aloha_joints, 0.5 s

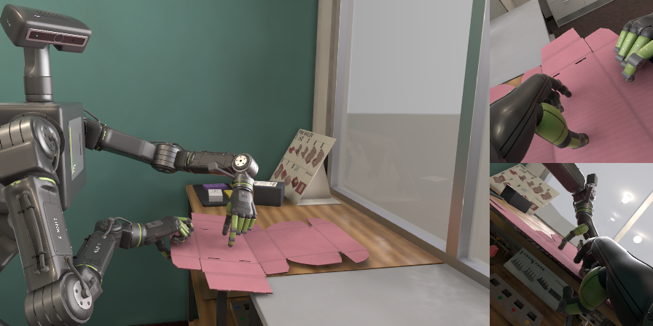R joints 18 34 -78 129 -50 -64 76, 369 -6 19, 64 24 -73, 68 26 68, 28, tips 16 17 106, 16 76 108, 6 44 74, -10 40 67, -21 39 59. L joints 67 17 -68 62 101 -79 -45, 494 11 32, -29 1 -96, -3 100 1, 49, tips 15 -3 125, 15 -91 126, 6 -44 74, -10 -40 66, -21 -39 59. Torso joints 351. Base. Camera 303 -1099 444, 20 96 -17, 98 -20 2
[1.167, 0.292, -1.186, 1.087, 1.759, -1.372, -0.786, 0.51, 0.015, -0.003, 0.125, 0.015, -0.091, 0.126, 0.006, -0.044, 0.074, -0.010, -0.040, 0.066, -0.021, -0.039, 0.059, 0.317, 0.599, -1.353, 2.243, -0.870, -1.113, 1.325, 0.29, 0.016, 0.017, 0.106, 0.016, 0.076, 0.108, 0.006, 0.044, 0.074, -0.010, 0.040, 0.067, -0.021, 0.039, 0.059, 0.351, 0.000, 0.000, 0.000]

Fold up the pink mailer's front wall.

[1.128, 0.274, -1.192, 1.042, 1.744, -1.354, -0.828, 0.51, 0.015, -0.003, 0.125, 0.015, -0.091, 0.126, 0.006, -0.044, 0.074, -0.010, -0.040, 0.067, -0.021, -0.039, 0.059, 0.285, 0.567, -1.361, 2.199, -0.972, -1.116, 1.372, 0.29, 0.016, 0.017, 0.107, 0.015, 0.076, 0.108, 0.006, 0.044, 0.074, -0.010, 0.040, 0.067, -0.021, 0.039, 0.060, 0.351, 0.000, 0.000, 0.000]
